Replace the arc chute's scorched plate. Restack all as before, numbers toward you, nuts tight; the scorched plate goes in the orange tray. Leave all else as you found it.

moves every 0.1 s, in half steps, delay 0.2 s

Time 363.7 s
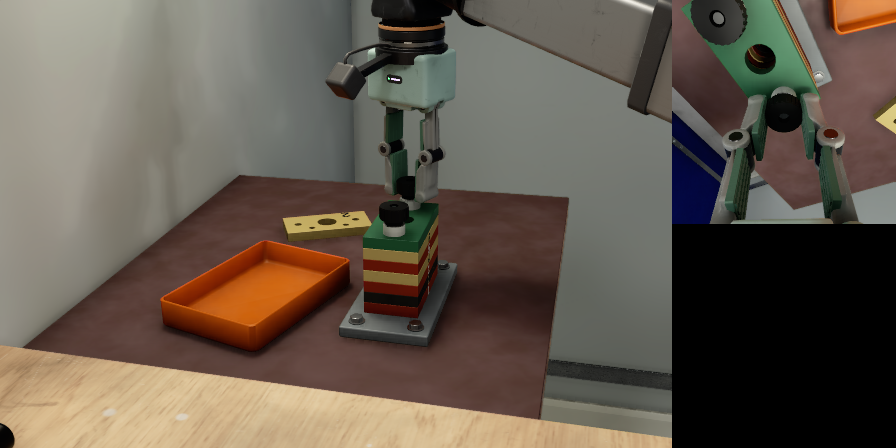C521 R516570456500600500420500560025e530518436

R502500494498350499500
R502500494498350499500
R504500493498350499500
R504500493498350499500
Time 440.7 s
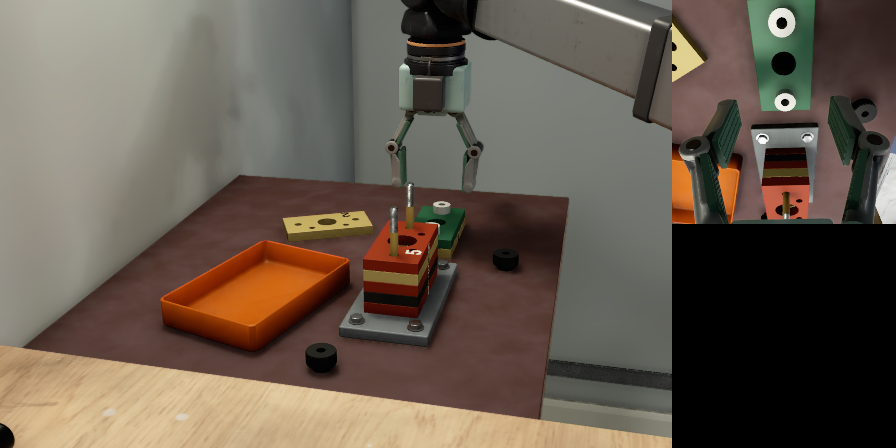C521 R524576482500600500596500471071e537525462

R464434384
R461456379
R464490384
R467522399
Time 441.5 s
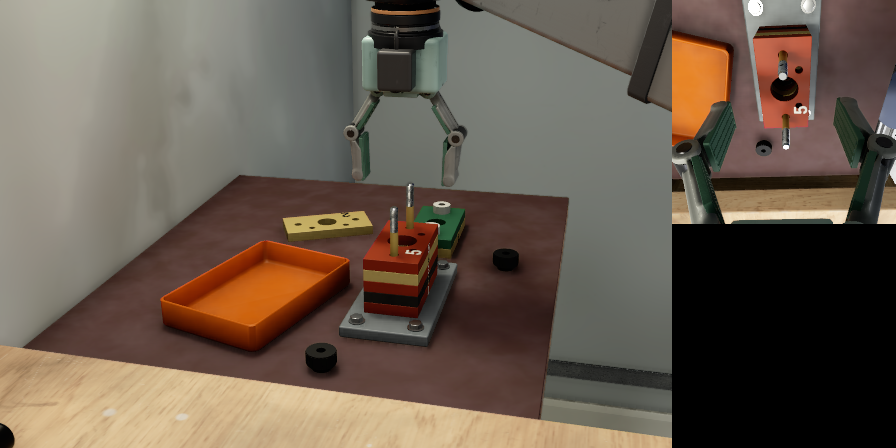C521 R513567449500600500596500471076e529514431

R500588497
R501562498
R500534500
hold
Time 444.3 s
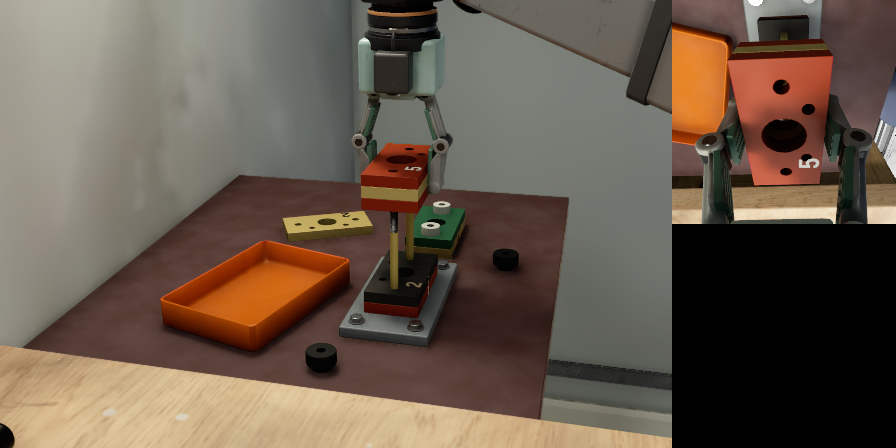C521 R513564448500600500596500471053e528514429

R416502566
R402526577
R397544583
R395556585
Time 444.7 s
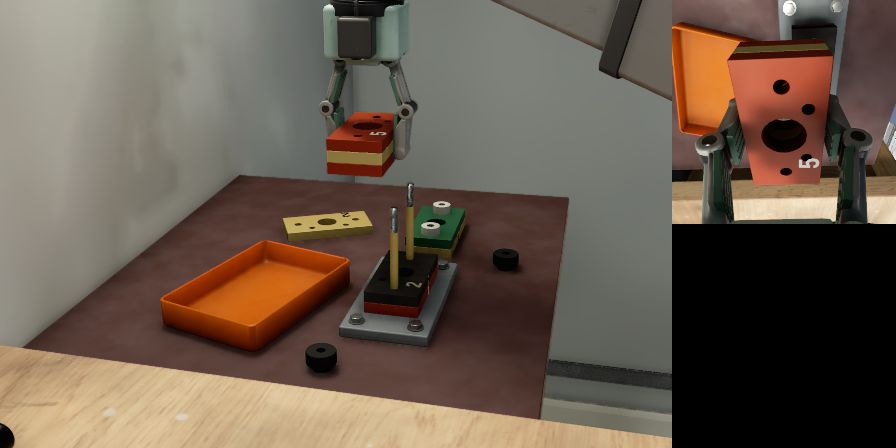C521 R503559455500600500596500471053e521508435

R395560585
R397564583
R395564582
R396566580
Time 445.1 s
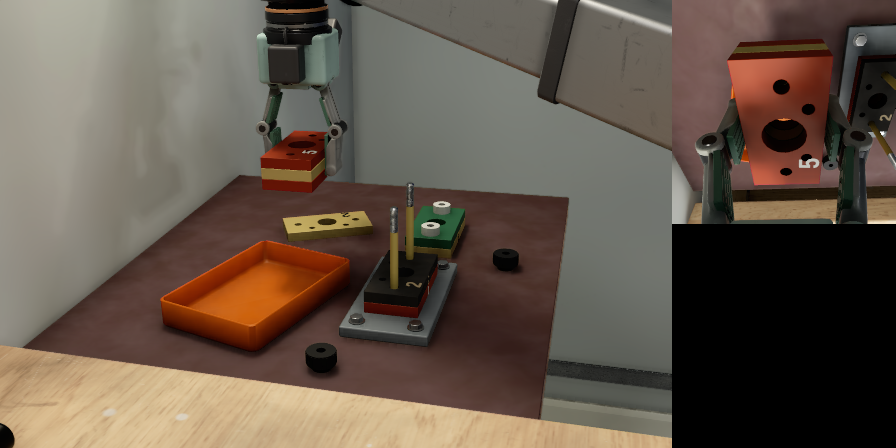C521 R486568469500600499596500471053e504515449

R404572574
R418582564
R440584549
R462580533
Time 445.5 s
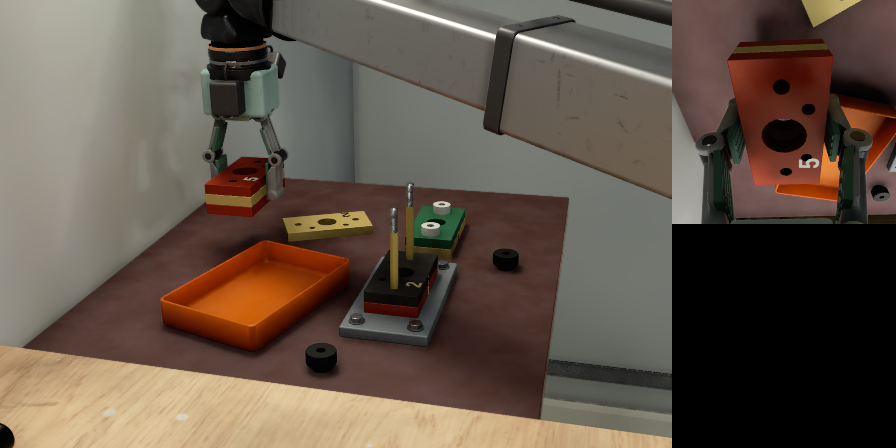C521 R470579482500600499596500471053e488524462

R480554517
R492530506
hold
hold
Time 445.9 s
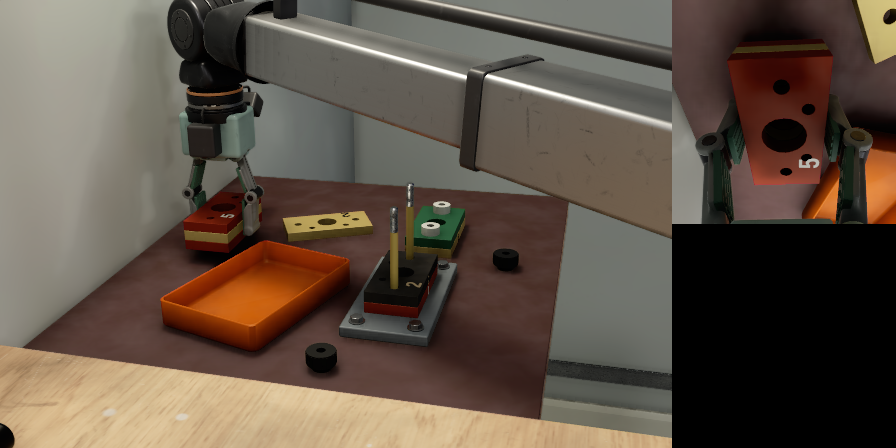C521 R463592487500600500596500471053e480536469

hold
R500506500
R500514500
R500518500
R500514500
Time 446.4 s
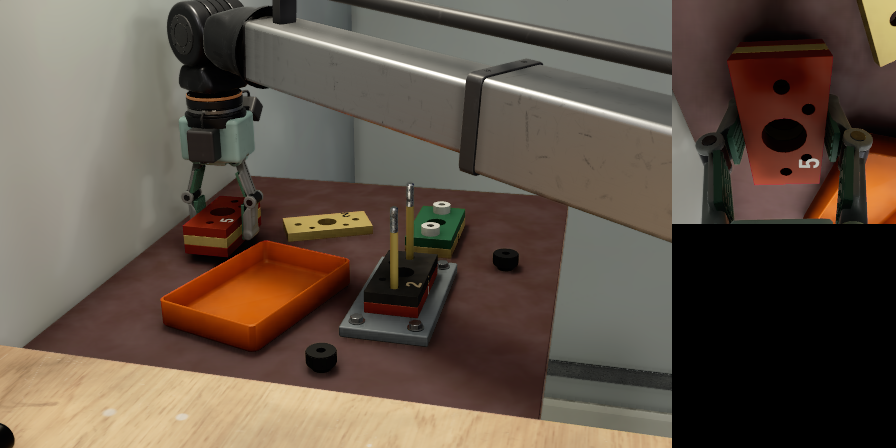C521 R463592487500600500596500471053e480537469

R501508498
R501504498500500500514
hold
hold
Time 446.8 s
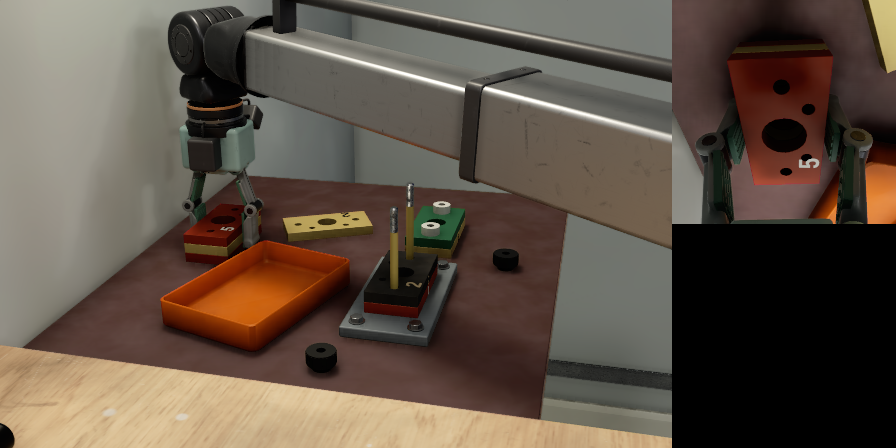C521 R463595487500600500596500471053e480540469

hold
hold
hold
R500472500
R504444498
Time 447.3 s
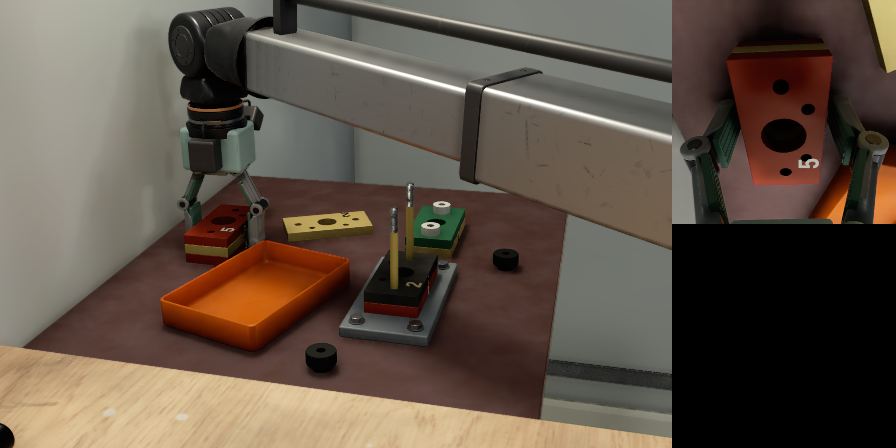C521 R463595487500600500596500471067e480540469

R517416486
R536406473500500500508
R560410454
R580420436
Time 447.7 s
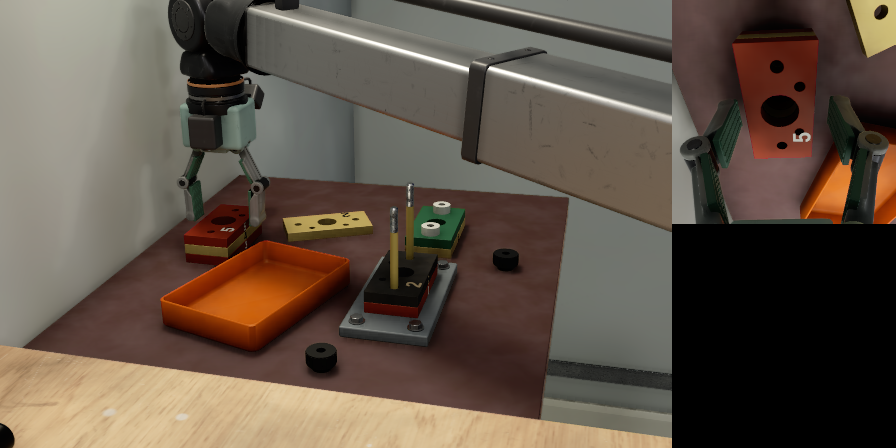C521 R464586486500600500596500471067e481534468

R593430426
R598434420
R601436420
R602440419
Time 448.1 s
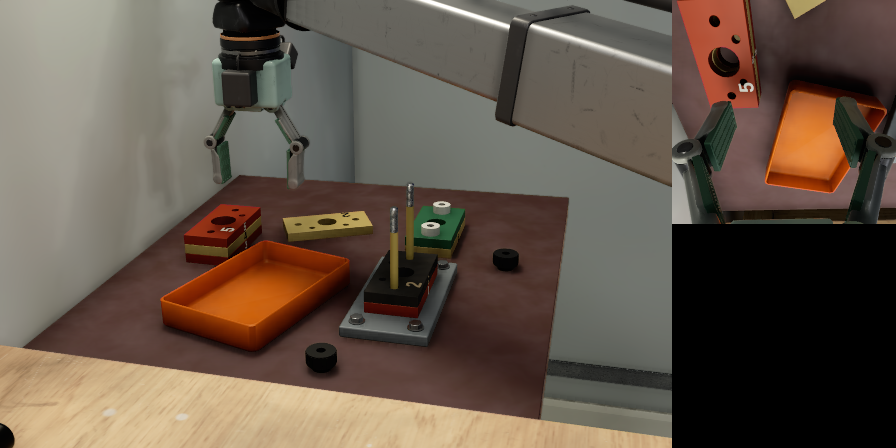C521 R477573476500600500596500471075e492521459

R603446417
R605458415
R605474415
R602494419
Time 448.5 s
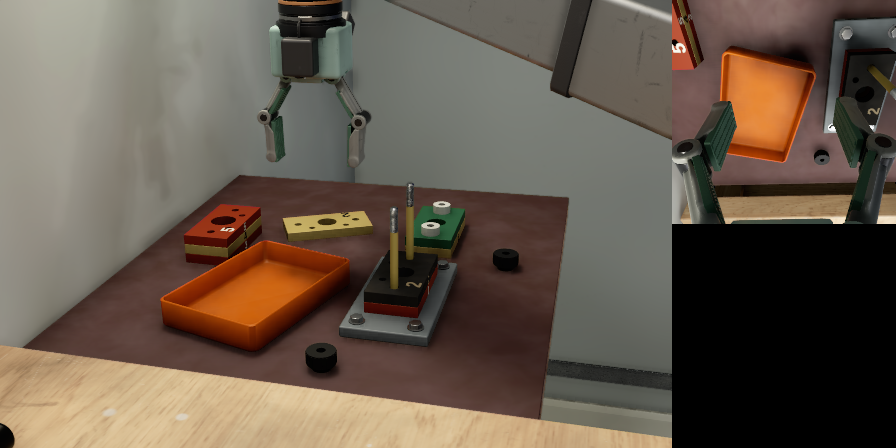C521 R494564463499600500596501471075e508513446

R586522431
R566550446
R540584468
R520606485
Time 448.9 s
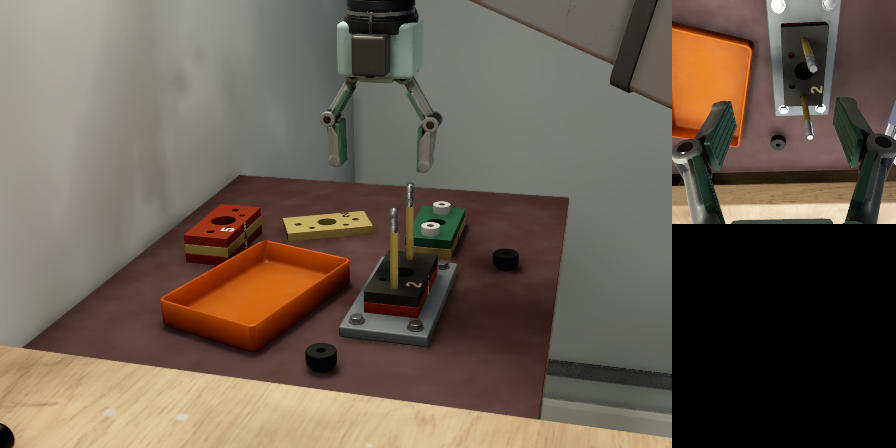C521 R509563450499600500596501471075e524511433

R507614495
R501608498
R500584500
R500560500
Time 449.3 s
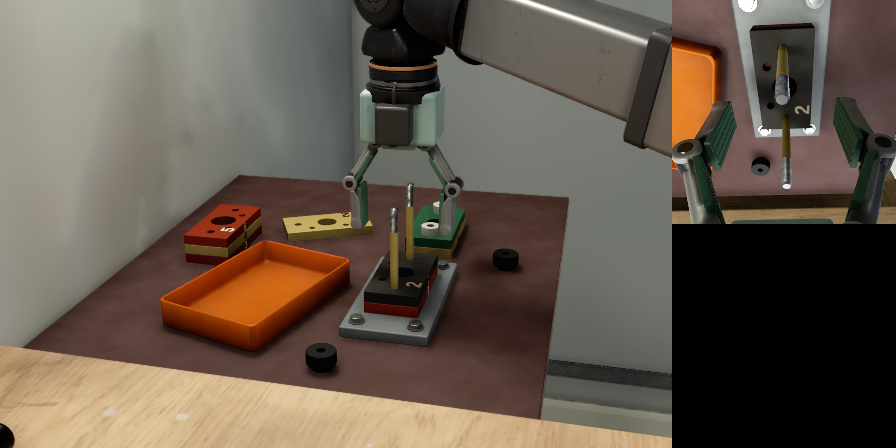C521 R513580447500600500596500471075e529525428

R500532500
R500516500
hold
R500500500500500500464
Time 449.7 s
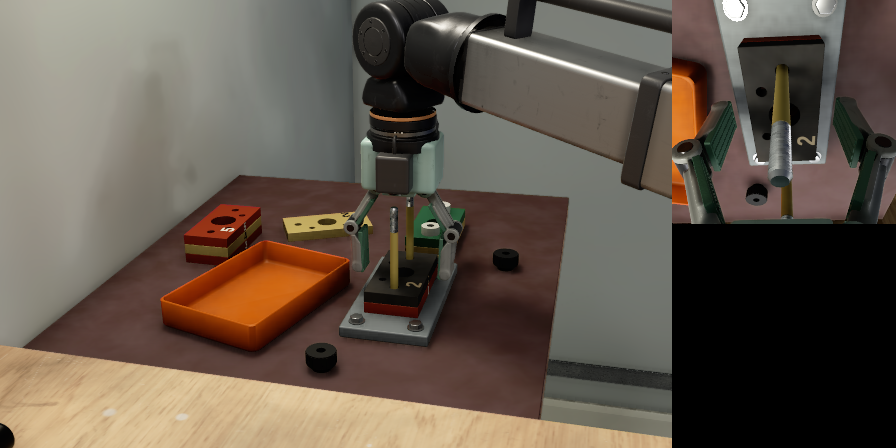C521 R513589447500600500596500471075e529535428

hold
hold
hold
hold
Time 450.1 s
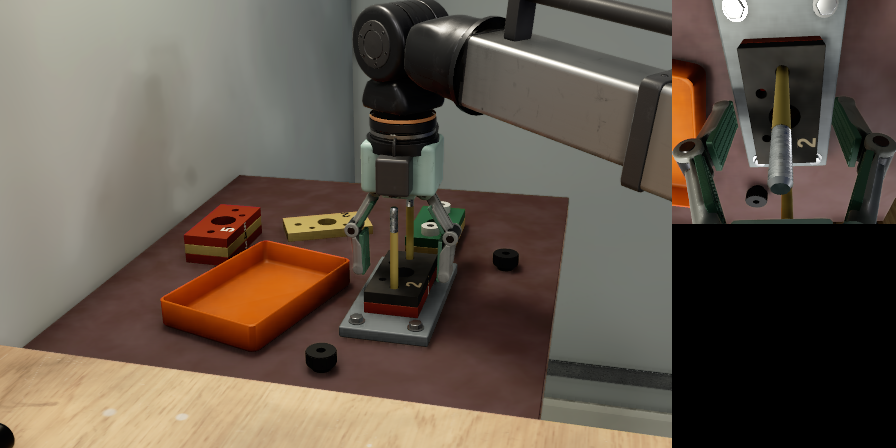C521 R513589447500600500596500471066e529535428

R500502500
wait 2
R500480500
R500458500
R500430500
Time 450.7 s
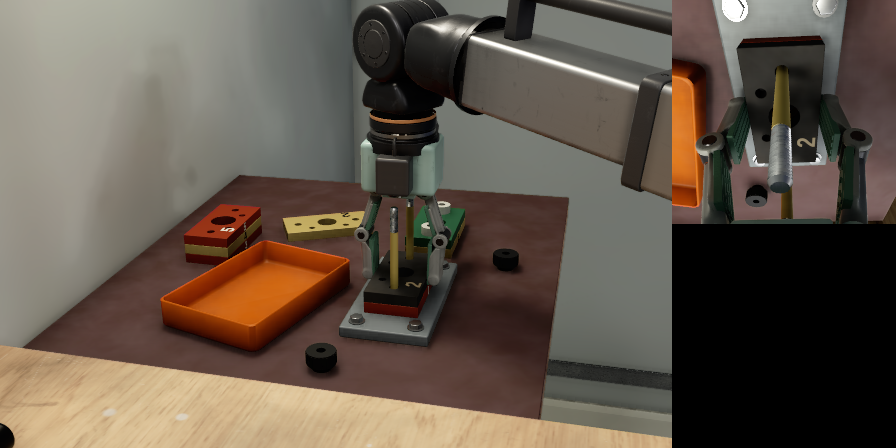C521 R513589447500600500596500471053e529535428

R500414500
R500402500
R500398500
R498398499
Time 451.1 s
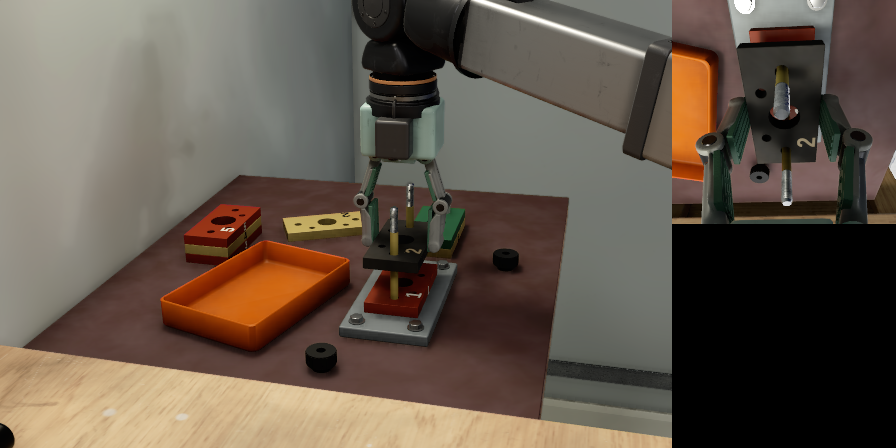C521 R513579447500600500596500471053e529528428

R494404500
R473424501500504500500
R448448503500508500500
R415484505500514500500
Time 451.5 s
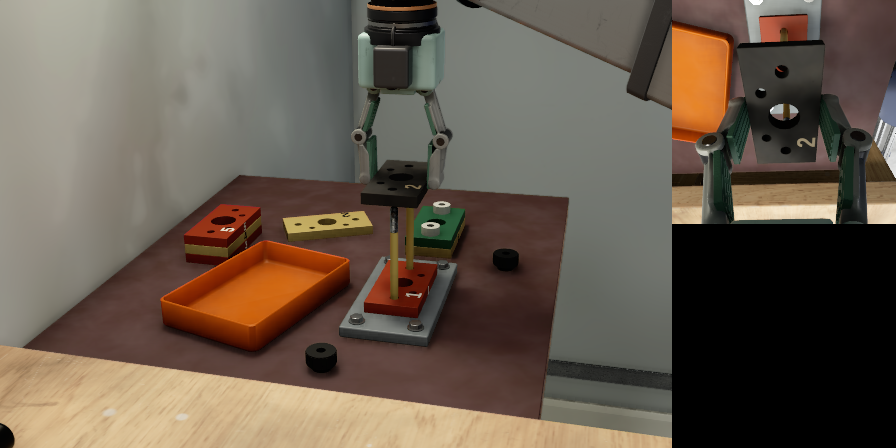C521 R513562447500600500596500471053e528513429

R393514507500520500500
R386548506500522500500
R388574506500524500500
R400596505500524500500
